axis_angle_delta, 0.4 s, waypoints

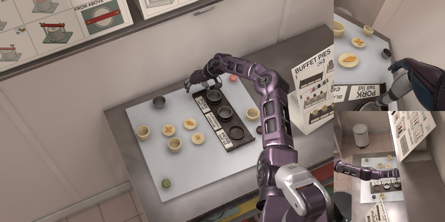R 334 -652 93, -1 0 -100, 100 -7 -1, 73, tips 13 -4 105, 20 81 106, 6 82 105, -9 34 55, -19 34 48. Base. Camera 239 305 1374, 14 -55 -83, -99 -12 -9

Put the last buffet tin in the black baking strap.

position: 16.3 2.7 -1.5; rotation: -0.01 -0.01 -1.00 27.9; gripper: 7.3; thumb: 0.0 -0.1 0.0; index: 0.0 0.0 0.0; middle: 0.0 0.1 0.0; ring: 0.0 0.0 0.0; little: 0.1 -0.1 0.2
base: 0.0 0.0 0.0
